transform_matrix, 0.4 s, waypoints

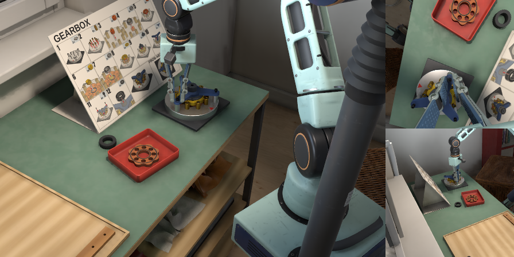R 563 -41 90, 0 0 -100, 60 80 0, 15. Base. Camera -346 660 903, 59 -50 -63, -62 -78 4
matrix: -0.798 0.602 -0.003 0.563 0.602 0.798 0.000 -0.041 0.003 -0.002 -1.000 0.090; gripper: 0.015
base: 0.000 0.000 0.000

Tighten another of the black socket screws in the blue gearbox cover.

matrix: -0.812 0.584 -0.003 0.562 0.584 0.812 0.000 -0.041 0.003 -0.002 -1.000 0.090; gripper: 0.000
